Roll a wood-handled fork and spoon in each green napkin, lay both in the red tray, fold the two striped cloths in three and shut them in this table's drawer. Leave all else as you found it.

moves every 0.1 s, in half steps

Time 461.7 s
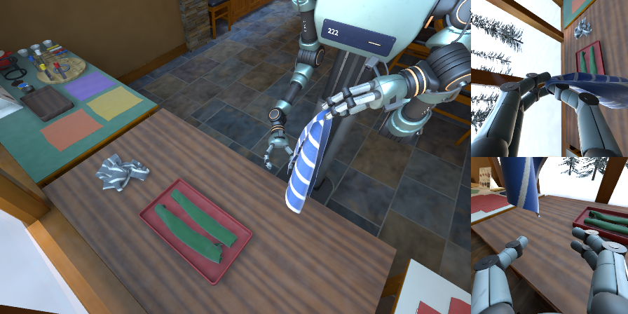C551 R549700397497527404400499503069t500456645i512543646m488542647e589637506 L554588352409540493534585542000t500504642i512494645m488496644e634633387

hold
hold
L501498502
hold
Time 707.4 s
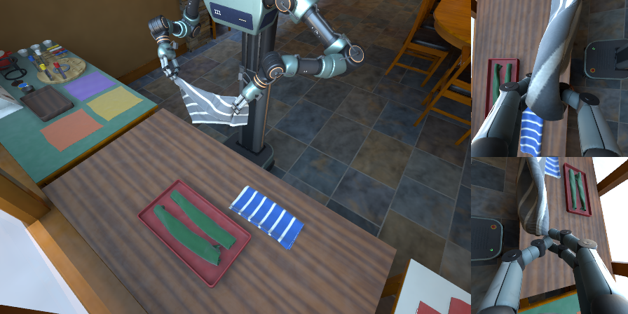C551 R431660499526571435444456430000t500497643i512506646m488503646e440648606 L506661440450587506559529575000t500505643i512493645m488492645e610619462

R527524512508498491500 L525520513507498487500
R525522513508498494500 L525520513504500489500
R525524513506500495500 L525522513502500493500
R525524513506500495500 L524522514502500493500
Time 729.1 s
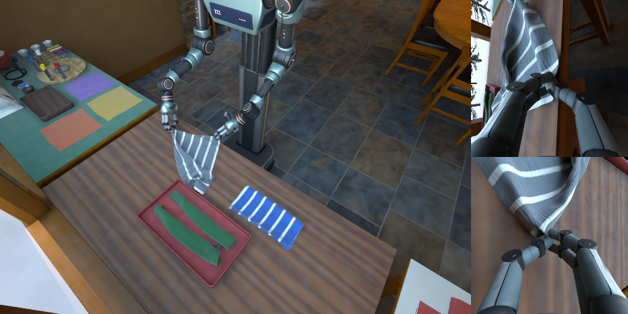C551 R416727479505580440446452431000t500497643i512506646m488503646e460657574 L478732467424562480544571556000t500505646i512498647m488496647e564651530

R502496542498502507500
R505496542497502505500
R506496541497502505500
R508498539498502507500
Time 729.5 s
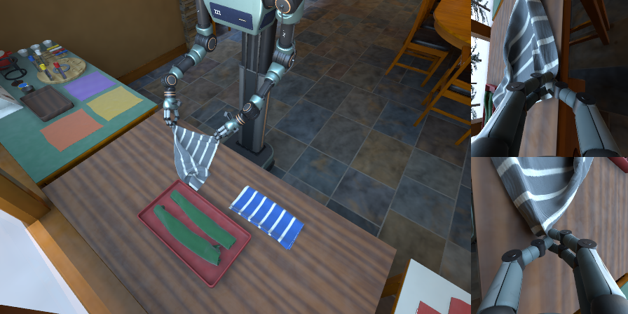C551 R416726487501579438447448433000t500497643i512506646m488503646e463657583 L478732467424562481544571556000t500505646i512498647m488496647e564651530

R511500540498502507500
R511500540498502507500
R512502541498502507500
R515504542498502507500
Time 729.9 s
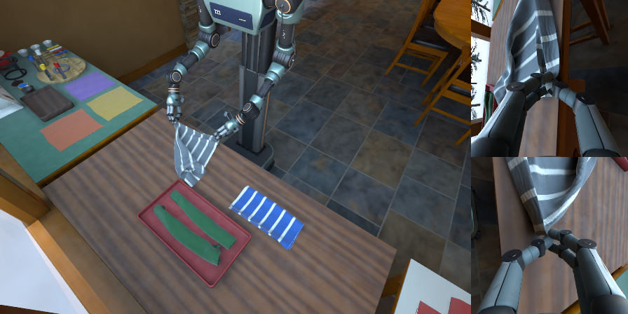C551 R419727495496578437448445434000t500497643i512506646m488503646e467655591 L478732467424562481544571556000t500505646i512498647m488496647e564651529

R516504540495502507500
R515504539497502505500
R514506537498502507500
R516506536498502507500
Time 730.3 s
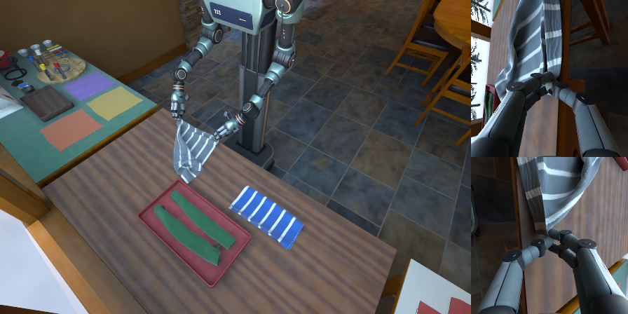C551 R421728502493576436449442436000t500497643i512506646m488503646e472653598 L478731467424562481544571556000t500505646i512498647m488496647e564651530

R516508533498502507500
R513506530498504507500
R510506525497502505500 L503500498499500498500
R509506524497502505500
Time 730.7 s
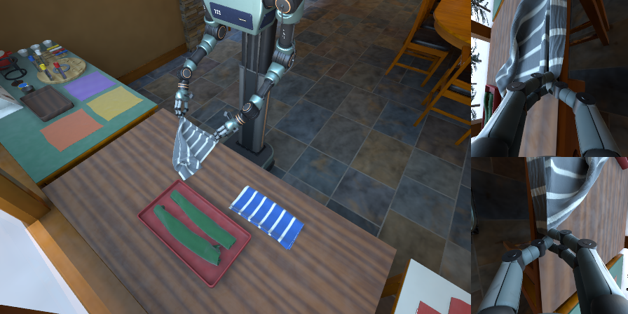C551 R425730509488574434451438439000t500497643i512506647m488503646e476651603 L478732467424562481544571556000t500505646i512499646m488496648e564651530

R507508522497502505500
R508508519497502505500
R508510519
R506510518499502506500
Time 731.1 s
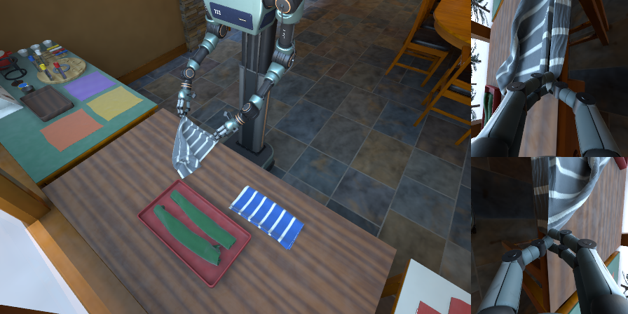C551 R427731512485573433452435441000t500497643i512506647m488503646e478649605 L477732467424562481544571556000t500505646i512499646m488496648e564652529

R505510516498502507500
R504508515
R501506512500500503500
L505498496
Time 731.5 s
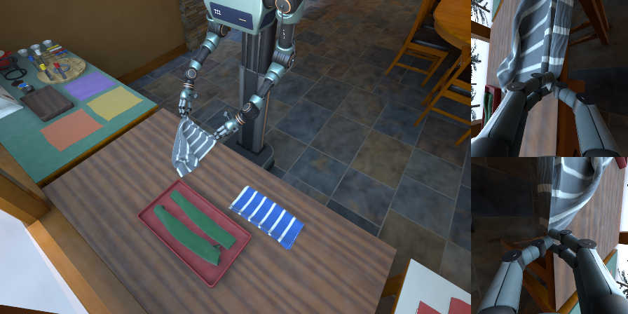C551 R428733515482571432454433442000t500497643i512506647m488503646e480648606 L478732467424562481544571556000t500505646i512499646m488499647e564652529

hold
hold
hold
R498498497498500501500
R498498491497498502500
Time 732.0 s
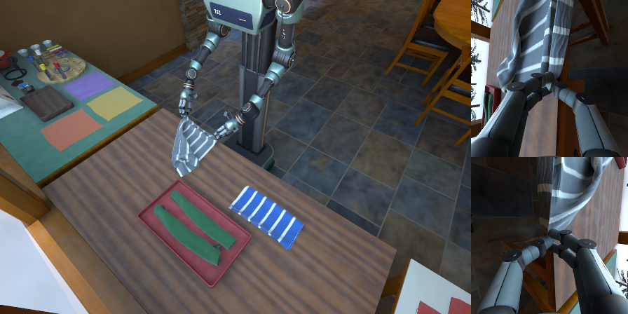C551 R428733514482571432454432443000t500497643i512506647m488503646e480648606 L478732467424562481544571555000t500505646i512499646m488499647e564651530

R499498488497498502500
R500498490497498502500
R498498491496500501500
R499498493496500501500
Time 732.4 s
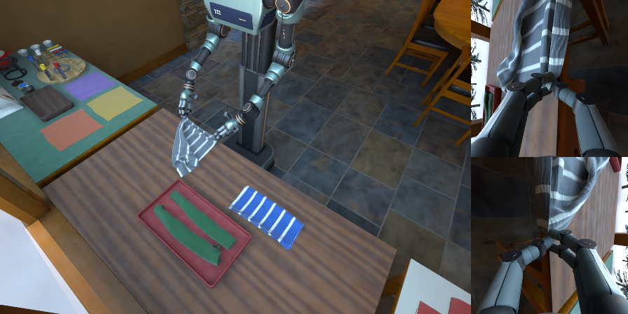C551 R428733512481569430455430444000t500497643i512506647m488503646e480649605 L478732467424562481544571555000t500505646i512499646m488499647e564651529

R498498494
R498498494497498502500
R498498494t500510494i500488494m500491495
R498498497t500500499i500497498m500501499
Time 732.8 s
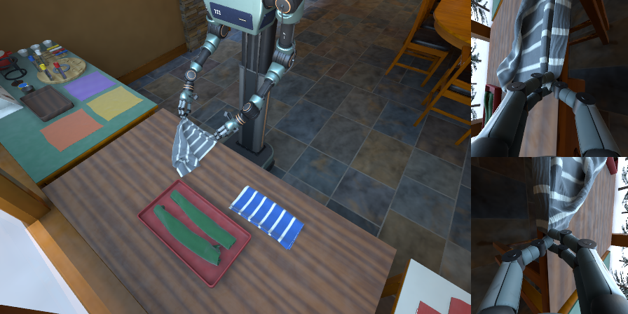C551 R427732511481567428456429445000t500497643i512506647m488503645e479649604 L478732467424562481544571555000t500504645i512499646m488499647e564651529

Rt500491502i500505500m500508501
R497496500m500508501
R497496500t500487503i500508500m500510502
R497498500t500493501i500505500
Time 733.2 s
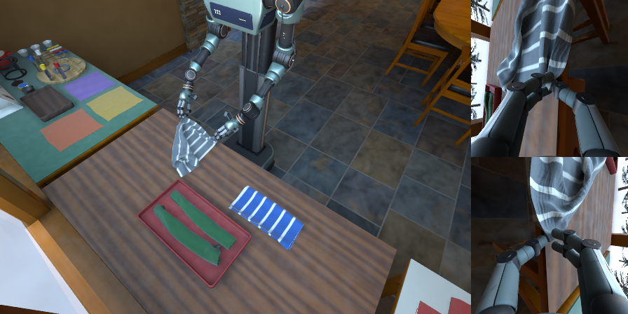C551 R427732511481567428457429445009t500486645i512512647m488512647e479649604 L478732467424562481544571555000t500504645i512499646m488499647e564651529

R497498500t500495500i500505500m500506500
R496498498t500497500i500504500
R496498498t500497500i500504500m500504500
R497500500t500496500i500504500m500505500
